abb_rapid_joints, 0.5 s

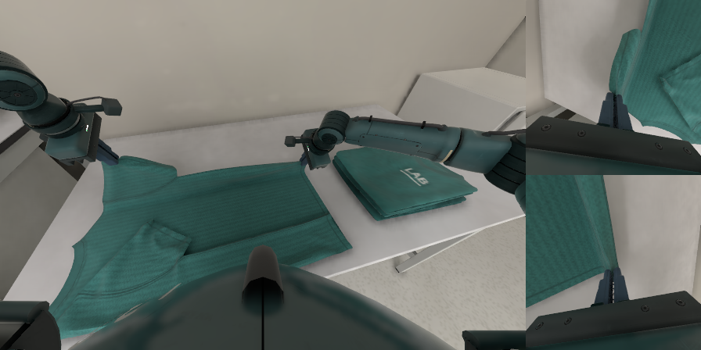R joints 85 39 -95 97 64 -64 -39, 567 -141 62, 45 11 -89, 86 21 46, 4. L joints 110 78 -98 118 83 -87 -35, 437 367 185, 33 9 -94, -91 -25 -34, 4. Torso joints 254. Base. Head 0 46. Camera 110 0 464, 70 0 -72, 0 -100 0
T_ROB_R: MoveAbsJ [85.1,39.0,-94.9,97.3,63.9,-63.8,-38.9], vmax, fine, tool0;
T_ROB_R: g_MoveTo 4.2;
T_ROB_L: MoveAbsJ [109.6,77.8,-97.7,118.1,82.8,-86.7,-34.9], vmax, fine, tool0;
T_ROB_L: g_MoveTo 3.7;
Set_torso [254.4];
Set_base [0.0,0.0,0.0];
Set_head [0.0,45.8];

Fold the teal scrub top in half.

T_ROB_R: MoveAbsJ [83.7,43.0,-95.4,104.9,55.2,-61.7,-32.5], vmax, fine, tool0;
T_ROB_R: g_MoveTo 2.2;
T_ROB_L: MoveAbsJ [109.8,85.3,-95.9,131.6,79.8,-88.1,-29.2], vmax, fine, tool0;
T_ROB_L: g_MoveTo 3.3;
Set_base [-0.2,-0.1,0.0];
